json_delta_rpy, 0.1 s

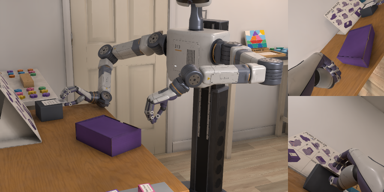R 552 -426 897, 90 -27 -34, 32 -10 94, 25, tips 15 27 125, 21 67 125, 4 67 125, -13 68 121, -27 70 110. L 617 218 972, 12 -13 -98, -66 73 -17, 0, tips 15 -43 124, 21 -53 125, 4 -51 125, -12 -51 122, -28 -53 109. Base. Camera 1713 1162 1493, -71 -64 -28, -67 74 0

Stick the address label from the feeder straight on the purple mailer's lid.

{"right": {"grip": 0.27}}
